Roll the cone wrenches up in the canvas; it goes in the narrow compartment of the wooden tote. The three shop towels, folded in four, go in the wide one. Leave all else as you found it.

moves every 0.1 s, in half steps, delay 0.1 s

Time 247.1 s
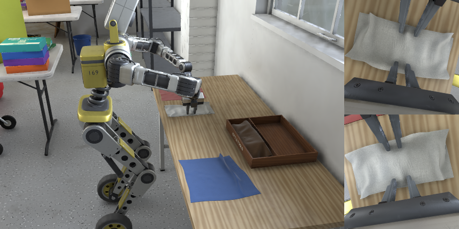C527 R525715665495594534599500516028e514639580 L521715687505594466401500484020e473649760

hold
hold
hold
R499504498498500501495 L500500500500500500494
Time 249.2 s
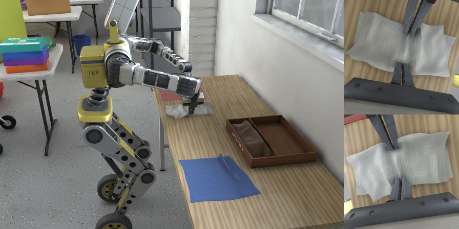C527 R525715665494594534599500516005e514639580 L521715687506594466401500484004e473649760

hold
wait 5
R499504498500500500510 L500500500500500500510
R499504498500500500515 L500498500500500500517
hold
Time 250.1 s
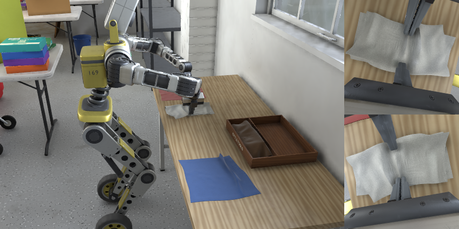C527 R525715665495594534599500516017e514639580 L521715687506594466401500484017e473649760

R497504499498500501509 L500496500500500500509
hold
R499504498500500500508 L502496499500500500508
hold
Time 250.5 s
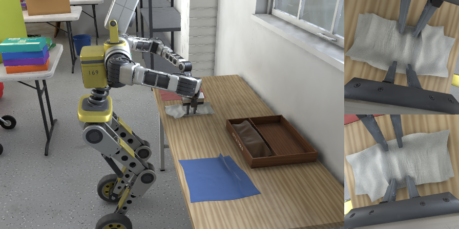C527 R525715665495594534599500516033e514639580 L521714687506594466401500484034e473649760

R498504501501500502508 L500498500500500500517
R498502501
R497498499498500501509 L501500502500500500515
R499496498
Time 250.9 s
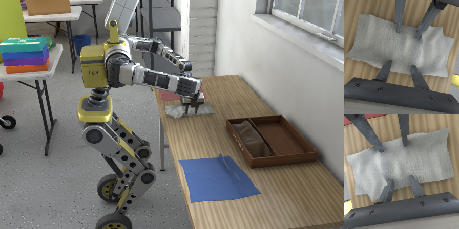C527 R525714665494594534599500516050e514639580 L521714687506594466401500484065e473649760

R500494500500500500510 L500500500500500500504
R501494502 L500502500
R500496500500500500510 L500506500
L500508500
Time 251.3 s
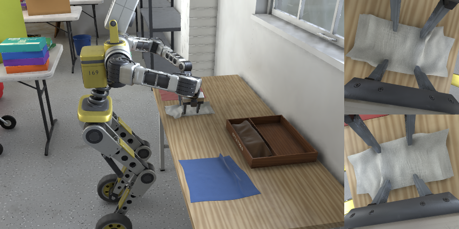C527 R525713665494594534599500516070e514639580 L521714687506594466401500484070e473649760

L499508498
L500506500
hold
hold
hold
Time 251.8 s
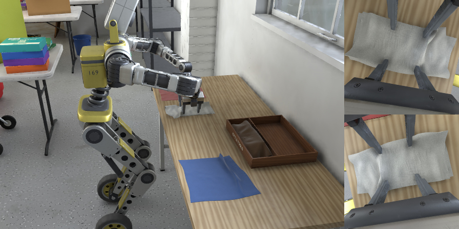C527 R525713665494594534599500516070e514638580 L521715687506594466401500484070e473649760

L500502500500500500492
hold
hold
hold
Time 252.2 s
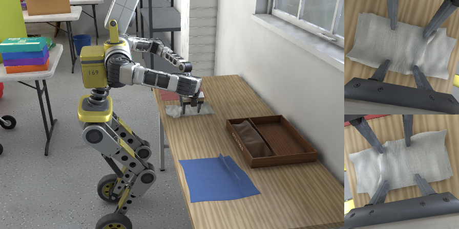C527 R525713665494594534599500516070e514638580 L521715687506594466401500484063e473649760

L498504501500500500495
hold
hold
L500502500501500502494
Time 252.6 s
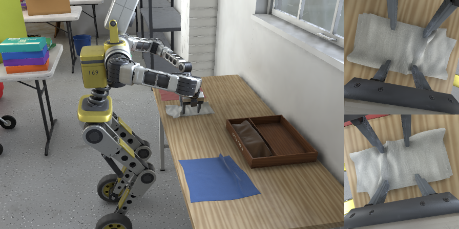C527 R525713665494594534599500516070e514638580 L521715687506594466401500484058e473649760

hold
hold
hold
L500504500500500500494
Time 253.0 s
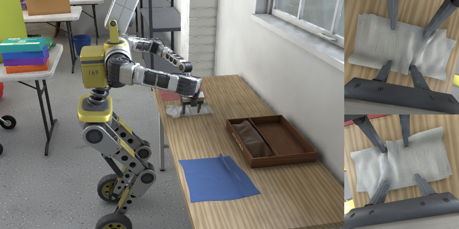C527 R525713665494594534599500516070e514638580 L521715687505594466401500484052e473649760

hold
hold
hold
L498502501500500500494
hold
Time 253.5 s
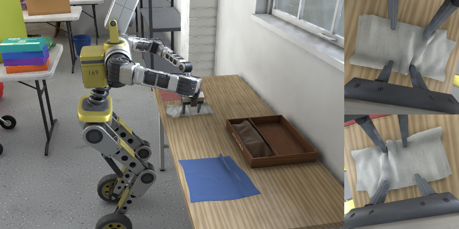C527 R525713665494594534599500516070e514638580 L521715687506594466401500483040e473649760

hold
hold
L500504500500500500494
hold
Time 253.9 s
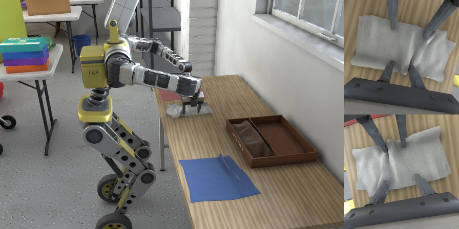C527 R525713665494594534599500516070e514638580 L521715687506594466401500483034e473649760

hold
hold
L500502500501500502495
hold
L500504500500500500500
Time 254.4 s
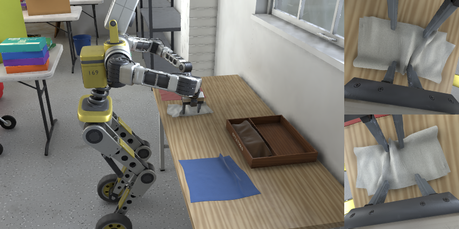C527 R525713665494594534599500516070e514639580 L521715687505594466401499483029e473649760

hold
L498502501500500500493
hold
hold
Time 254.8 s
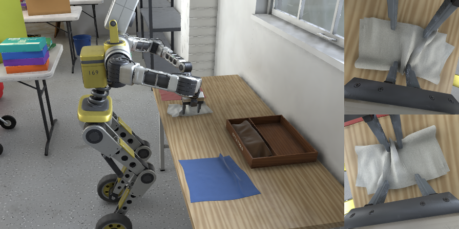C527 R525713665494594534599500516070e514639580 L521715687506594466401500483022e473649760

hold
L500504500500500500495
hold
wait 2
L500502500500500500493
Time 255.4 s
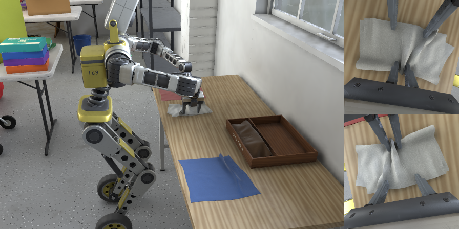C527 R525713665494594534599500516070e514638580 L521715687506594466401500483017e473649760

hold
hold
hold
L500504500501500502497
hold
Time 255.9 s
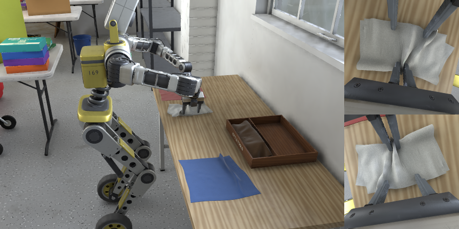C527 R525713665494594534599500516070e514638580 L521715687506594466401500483006e473649760

hold
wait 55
R501498502 L498498501493500498500
R501494502 L498490501487500498500
R501492502 L500486500484500496500
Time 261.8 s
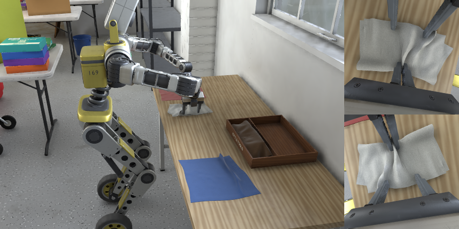C527 R525713665494594534599500516070e514638580 L521715687506593463401500484006e471650762

R501494502 L502484499482500497500
R499494503 L501486502482500497500
R499494503 L501486502482500497500
R499494503 L500484500482500497500
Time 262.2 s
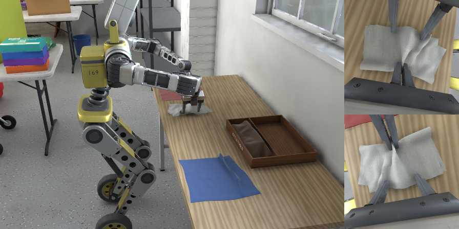C527 R525712666494594534599500516070e514638580 L521711687508587452401500483006e467650765

R501494502 L500484500484500496500
R501494502 L501486502484500496500
R498494501 L498488501485500498500
R498496501 L500492500489500499500
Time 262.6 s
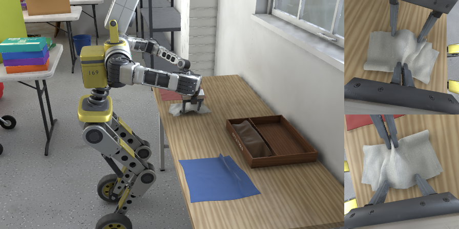C527 R525710666494594534599500516070e515637580 L521708688510581442401500484006e463651767

L500498500496500499500
hold
hold
R501506502500500500503
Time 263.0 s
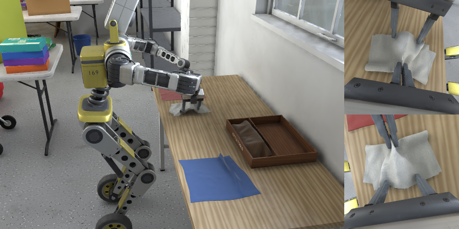C527 R525710666494594534599500516070e515637580 L521708688510579439401500484006e462652768

R499512504500500500505
R497516505
R499516504500500500503
R499514504
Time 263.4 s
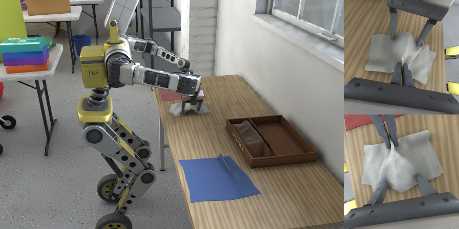C527 R525713667494594534599500516078e515638581 L521708688510579439401500484006e462652767

R499512504
R499508503
hold
hold
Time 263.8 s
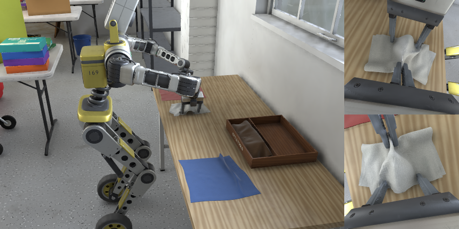C527 R525714668494594534599500516078e515639582 L521708688510579439401500484006e462652767

R500500500500500500490
hold
hold
hold
R500500500500500500490
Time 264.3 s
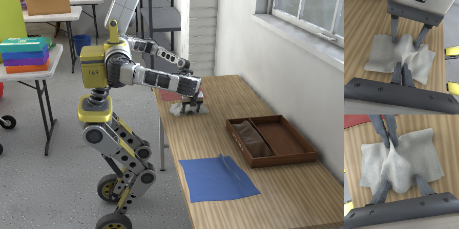C527 R525714668494594534599500516068e515639582 L521708688510579439401500484006e462652767

R500500500500500500490
R500500500500500500503
hold
R500500500500500500490
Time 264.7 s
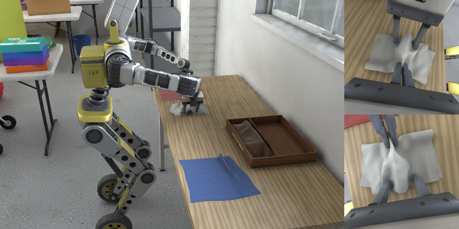C527 R525714667494594534599500516061e515639582 L521708688510579439401500484006e462652767

R500500500500500500490
hold
hold
R500500500500500500490
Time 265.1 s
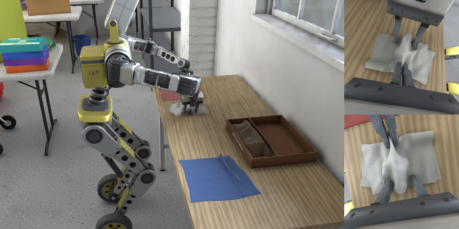C527 R524714667494594534599500516051e515639582 L521708688510579439401500484006e462652768

R500500500500500500490
hold
hold
R500500500500500500492
hold
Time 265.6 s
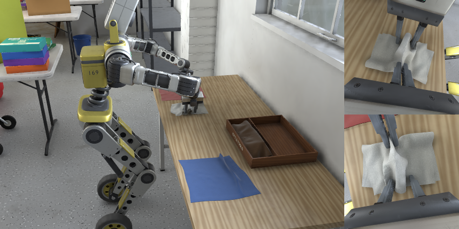C527 R525714667495594534599500516041e515639582 L521708688510579439401500484006e462652768

hold
hold
R500500500500500500490
R500500500500500500490
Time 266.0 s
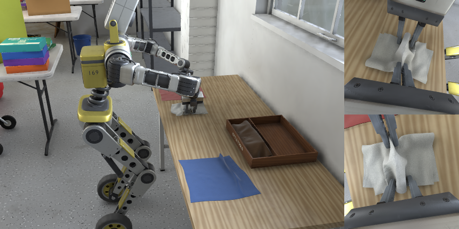C527 R525714667495594534599500516023e515639582 L521708688510579439401500484006e462652768

R500500500500500500503
hold
R500500500500500500490
R500500500500500500490
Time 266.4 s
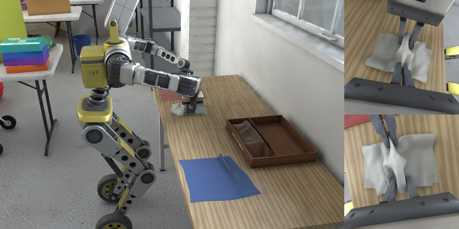C527 R525714667495594534599500516026e515639582 L521708688510579439401500484006e462652768

hold
hold
R500502500500500500492
hold
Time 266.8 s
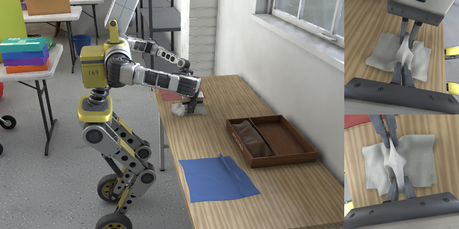C527 R525714667495594534599500516011e515639582 L521708688510579439401500484006e462652768

R500500500
R500500500
R500500500500500500495
hold
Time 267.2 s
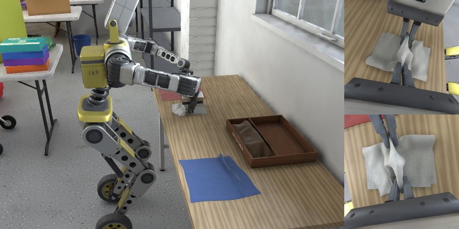C527 R525714667495594534599500516009e515639582 L521708688510579439401500484006e462652768

R500500500500500500495
R500500500500500500495
hold
hold
R502488499504500501500 L500494500511500501500e514482498
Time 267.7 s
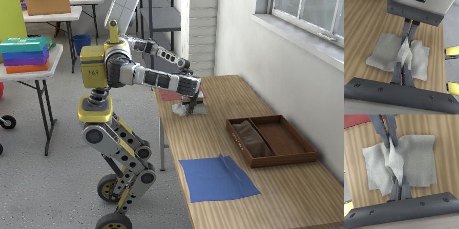C527 R525714667495594534599500516004e515639582 L521708688510579439401500484006e462652768

R501474497509500501490 L500488500520500504500
R501466497509500501500 L500484500525500505500
R499468498509500501500 L501486502525500505500
R501468497509500501500 L500484500522500504500
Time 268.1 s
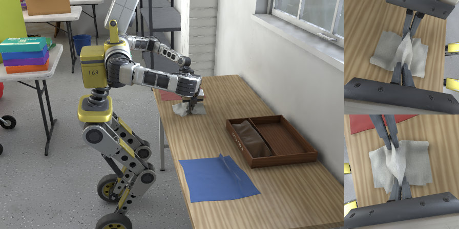C527 R525708667494592539599500516004e514638578 L521705688508588453401500484006e468646765

R501466497509498501500 L498482501522500504500
R501462497507500502500 L498474501518500503500
R499456498505500503500 L500468500513500502500
R501452497 L502460499509500501500
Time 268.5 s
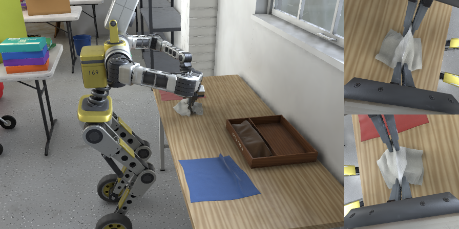C527 R525700667492589544599500516004e513635574 L521699687506593464401500483006e472642763

R501448497 L502452499
R499446498 L500448500
R501446497 L499446498
R501446497 L499446498
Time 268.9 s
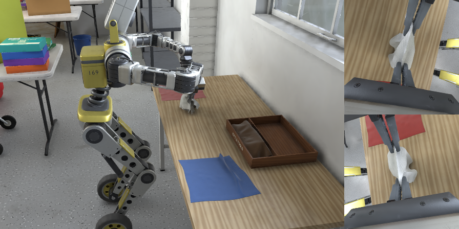C527 R525689666492589544599500517004e513630572 L521688687506594466401500483006e474638763

R501446496 L499448498
R501444497e498468494 L502446499e506472498
R501444497 L502446499e506466498
R501444497 L502446499e504472499
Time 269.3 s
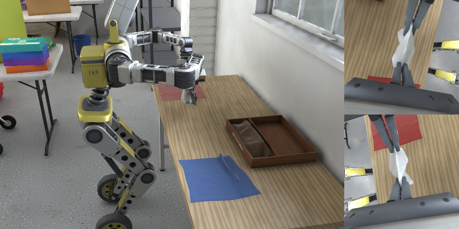C527 R525677666492589544599500517004e512624571 L522677687506594466401500483006e475632762

R501450497 L499450498
R501468497 L499468498
hold
R500498500
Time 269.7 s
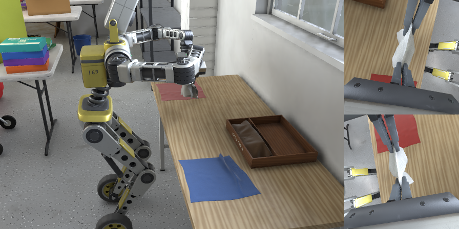C527 R525670665492589544599500517004e512621571 L522670686506594466401500483006e475629762

hold
hold
hold
hold
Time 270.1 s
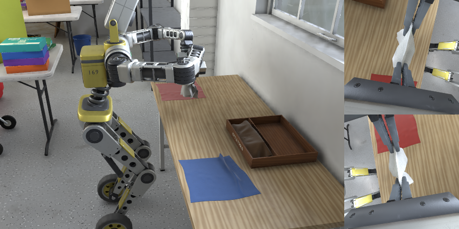C527 R525670666492589544599500517004e512621571 L522670686506594466401500483006e475629762

hold
hold
hold
hold
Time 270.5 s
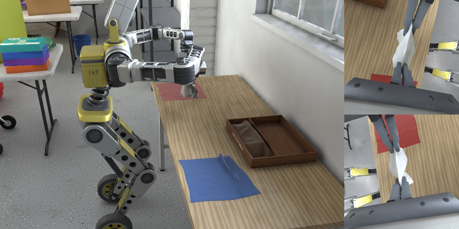C527 R525670666492589544599500517004e512621571 L522670686506594466401500483006e475629762

hold
B501500497
B501500490
B500500482
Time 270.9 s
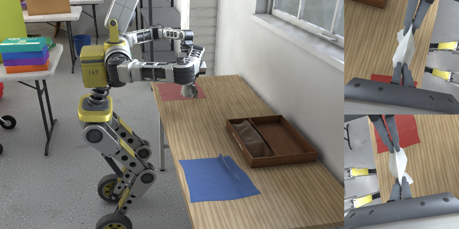C527 R526670664493589544599500515004e511621570 L522670685505594466401500485006e477629761

B500500474
R499500498 B501500467
R501500497 B501500459
L502500499 B501500452
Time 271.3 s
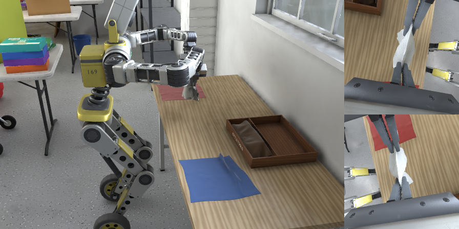C527 R527670654497589545600500506004e503621562 L525670676502594466400500494006e487629756

B501500446
B502500441
R499500498 L500500500 B502500435
B502500430
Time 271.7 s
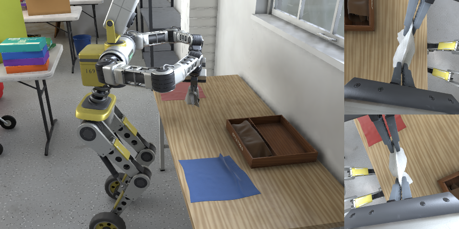C527 R526670636505589545599500489004e487621549 L529670657496594466401500512006e506629742

R499500498502502499500 B502500426
B502500423
L500500500 B502500420
B502500417
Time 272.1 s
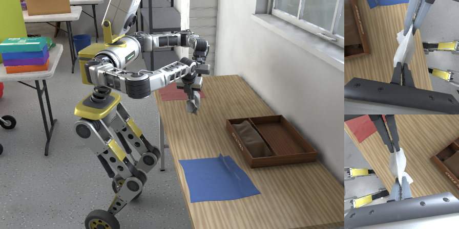C527 R521670612516589543594500466004e463621536 L528670632488594468406500534006e525629721

B502500416
B502499415
B502499415
B502500416
